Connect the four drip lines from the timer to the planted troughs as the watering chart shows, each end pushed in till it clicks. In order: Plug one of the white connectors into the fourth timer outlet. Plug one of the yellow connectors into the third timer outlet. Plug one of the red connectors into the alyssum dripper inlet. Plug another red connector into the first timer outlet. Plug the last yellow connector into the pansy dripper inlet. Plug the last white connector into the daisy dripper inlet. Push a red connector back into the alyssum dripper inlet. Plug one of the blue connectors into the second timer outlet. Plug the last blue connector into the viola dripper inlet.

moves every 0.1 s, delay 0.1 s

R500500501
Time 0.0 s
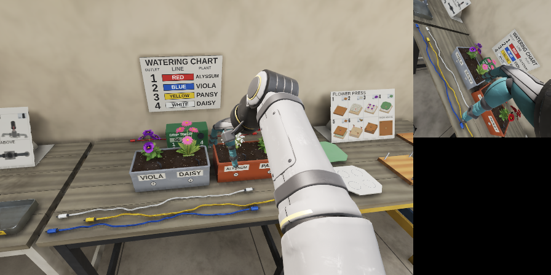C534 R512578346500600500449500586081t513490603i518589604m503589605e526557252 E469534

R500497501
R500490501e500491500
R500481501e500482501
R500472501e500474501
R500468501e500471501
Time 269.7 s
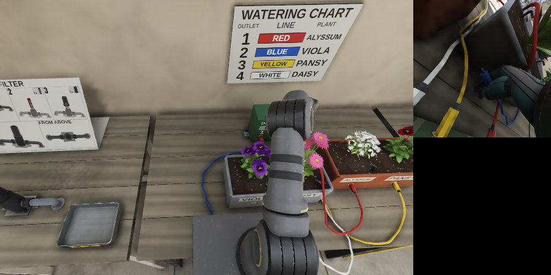C553 R577674358478595523484520403000t513548599i519540604m504534600e547582321 E497553

hold
hold
hold
hold
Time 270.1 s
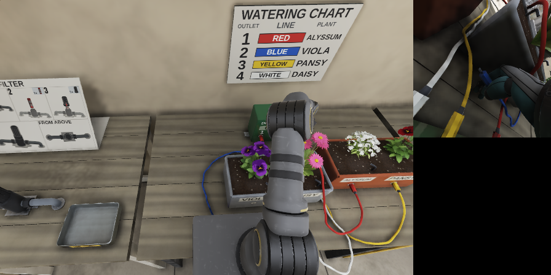C553 R578674358478595523484520403000t513548599i519540604m504534600e547583321 E497553

Ri499497499
Rt501495502i499500500m500506503
Rt500485504i501508501m501514504
Rt500475505i501515501m501522505
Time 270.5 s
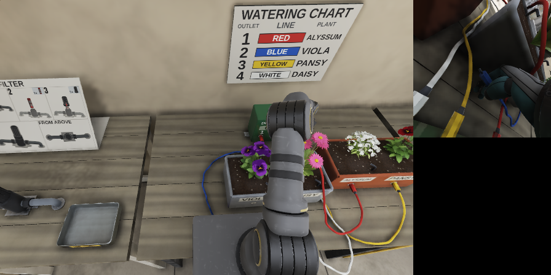C553 R578674357478595523484520403000t513548599i519541604m504535600e547583321 E497553

Rt500473506m501520505
Ri501515502
Rm501519507
hold
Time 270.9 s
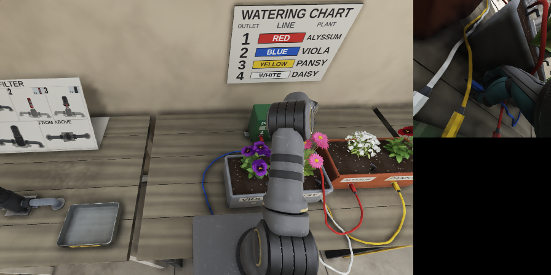C553 R578674357478595523484520403021t513522605i520557605m505556605e547583321 E497553

hold
hold
hold
hold
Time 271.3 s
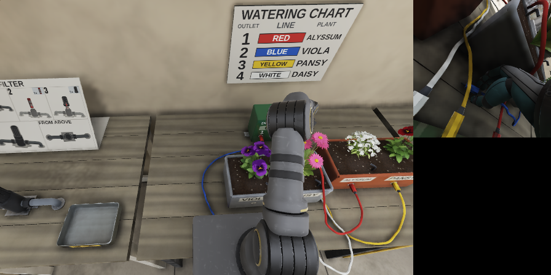C553 R578674357478595523484520403024t513521605i521557605m505558605e547583321 E497553

hold
hold
hold
hold
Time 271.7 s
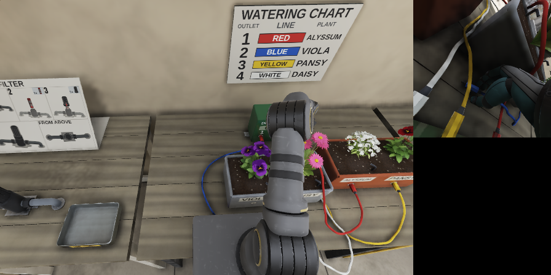C553 R578674357478595523484520403024t513521605i521557605m505558605e547583321 E497553

hold
hold
hold
hold
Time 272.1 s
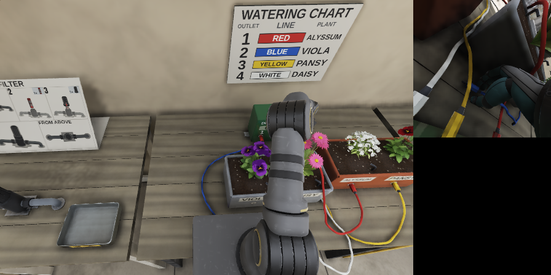C553 R578674357478595523484520403024t513521605i521557605m505558605e547583321 E497553

hold
hold
hold
hold
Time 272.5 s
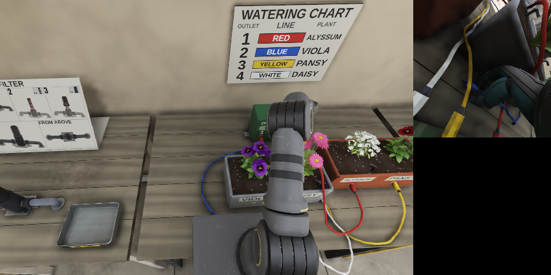C553 R578674357478595523484520403024t513521605i521557605m505558605e547583321 E497553

hold
hold
hold
hold
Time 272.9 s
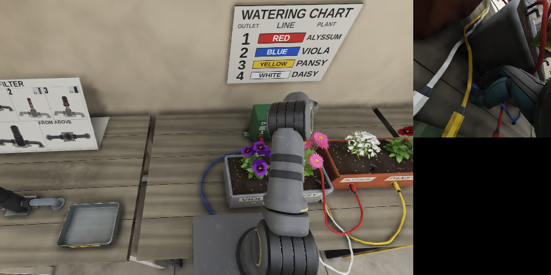C553 R578674357478595523484520403024t513521605i521557605m505558605e547583321 E497553

R505501500500498503500
R509503499500497505500
R511504499500497505500
R509504499
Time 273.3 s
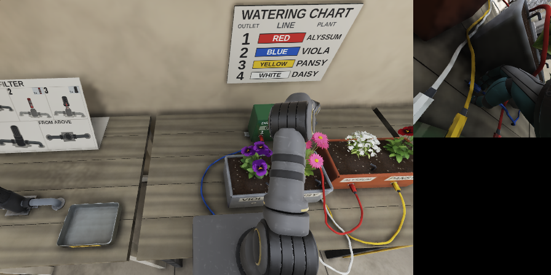C553 R580675357474594522486519403024t513521605i521557605m505558605e550584321 E497553

R505503500
hold
hold
hold
